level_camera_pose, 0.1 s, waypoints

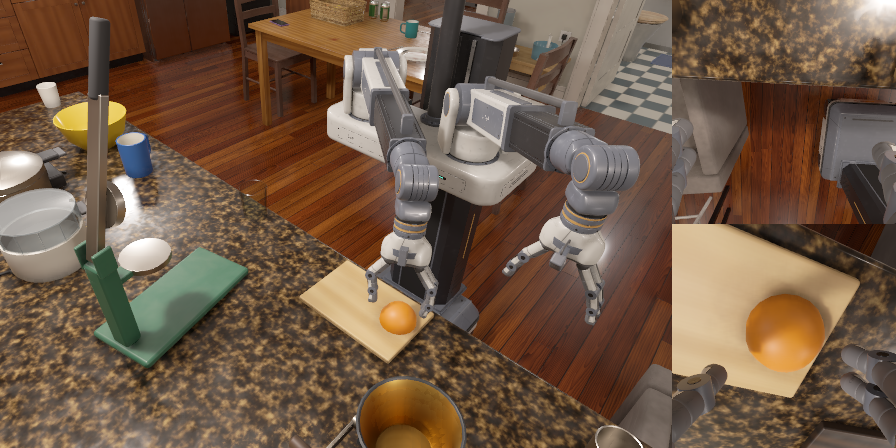R 140 680 623, -5 97 -26, 95 -3 -32, 84, tips 0 -51 145, 12 50 147, -12 50 146. L 383 577 560, 0 100 0, -74 0 67, 126, tips 0 75 145, 12 -74 147, -12 -74 147. Camera 750, 2 62 79, 100 -2 0
R535670406495597474595497468084t500500500i500500500m500500500 L596644390500600500426500567126t500500500i500500500m500500500

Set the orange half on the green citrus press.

R535670407500597474599496486085i500501499
